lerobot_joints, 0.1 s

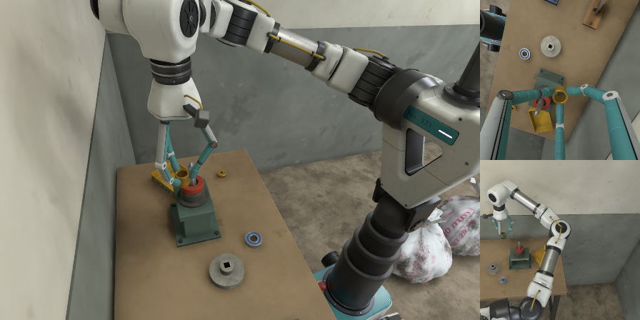R joints 115 35 -92 79 -76 103 -119, 578 -132 264, -1 0 -100, 96 -26 -1, 22, tips 0 -17 198, 16 9 199, -15 9 199. Torso joints 293. Camera 665 282 648, -35 -69 -63, -91 41 6
{"j1.pos": 115.0, "j2.pos": 35.2, "j3.pos": -92.2, "j4.pos": 79.4, "j5.pos": -75.6, "j6.pos": 102.7, "j7.pos": -119.3, "grip.pos": 13, "thumb_x.pos": 0.0, "thumb_y.pos": -17.5, "thumb_z.pos": 198.4, "index_x.pos": 15.7, "index_y.pos": 9.3, "index_z.pos": 198.8, "middle_x.pos": -15.0, "middle_y.pos": 8.5, "middle_z.pos": 198.9, "t1.pos": 292.9}

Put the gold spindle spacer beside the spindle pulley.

{"j1.pos": 111.8, "j2.pos": 29.4, "j3.pos": -93.7, "j4.pos": 76.1, "j5.pos": -77.2, "j6.pos": 98.1, "j7.pos": -117.7, "grip.pos": 4, "thumb_x.pos": 0.0, "thumb_y.pos": -6.4, "thumb_z.pos": 195.2, "index_x.pos": -0.7, "index_y.pos": 0.1, "index_z.pos": 192.8, "middle_x.pos": 1.4, "middle_y.pos": -0.9, "middle_z.pos": 192.6, "t1.pos": 289.2}
